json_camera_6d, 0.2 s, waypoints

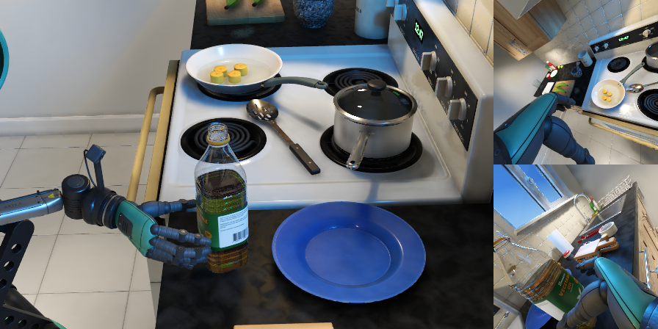R -85 101 1124, 96 1 29, 24 52 -82, 96, tips 15 -12 123, 21 106 124, 4 106 125, -13 107 122, -28 104 102. L -324 -531 1380, 2 83 56, -69 41 -59, 96, tips 15 12 123, 21 -106 124, 4 -106 125, -13 -107 122, -28 -104 102. Camera 1712, -2 -83 -56
{"right": {"position": [-0.085, 0.101, 1.124], "rotation": [0.160, -0.852, -0.499, 0.245, 0.524, -0.816], "gripper": 0.096, "thumb": [0.015, -0.012, 0.123], "index": [0.021, 0.106, 0.124], "middle": [0.004, 0.106, 0.125], "ring": [-0.013, 0.107, 0.122], "little": [-0.028, 0.104, 0.102]}, "left": {"position": [-0.324, -0.531, 1.380], "rotation": [0.722, 0.373, -0.583, -0.692, 0.414, -0.592], "gripper": 0.096, "thumb": [0.015, 0.012, 0.123], "index": [0.021, -0.106, 0.124], "middle": [0.004, -0.106, 0.125], "ring": [-0.013, -0.107, 0.122], "little": [-0.028, -0.104, 0.102]}}

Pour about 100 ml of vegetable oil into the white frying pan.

{"right": {"position": [-0.057, 0.095, 1.126], "rotation": [0.152, -0.863, -0.482, 0.357, 0.502, -0.787], "gripper": 0.096, "thumb": [0.015, -0.012, 0.123], "index": [0.021, 0.106, 0.124], "middle": [0.004, 0.106, 0.125], "ring": [-0.013, 0.107, 0.122], "little": [-0.028, 0.104, 0.102]}, "left": {"position": [-0.324, -0.531, 1.380], "rotation": [0.722, 0.373, -0.583, -0.692, 0.414, -0.591], "gripper": 0.096, "thumb": [0.015, 0.012, 0.123], "index": [0.021, -0.106, 0.124], "middle": [0.004, -0.106, 0.125], "ring": [-0.013, -0.107, 0.122], "little": [-0.028, -0.104, 0.102]}}
